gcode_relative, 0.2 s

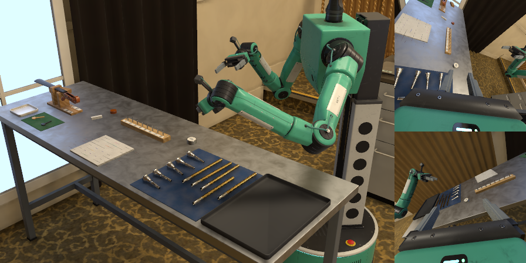R 507 -85 1092, 59 78 -22, 71 -63 -31, 110. L 639 398 1111, 30 -79 -54, -77 -53 35, 35. Camera 706 1985 1782, -2 -90 -44, -100 3 -2

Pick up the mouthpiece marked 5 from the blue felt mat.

T2 G91 G1 X14.5 Y-2.6 Z-35.2 A8.5 B0.2 C3.2 S35.0
